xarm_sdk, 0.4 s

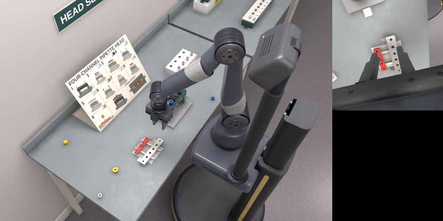R 337 157 141, 0 0 -100, -100 -1 0, 38. Base. Camera -111 793 1262, 33 -51 -79, -84 -55 1
arm.set_servo_cartesian([336.7, 156.7, 141.5, -179.7, 0.1, -89.2])
arm.set_gripper_position(291)
base.move(0.0, 0.0, 0.0)

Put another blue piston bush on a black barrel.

arm.set_servo_cartesian([312.8, 58.5, 122.7, -179.8, -0.2, -89.2])
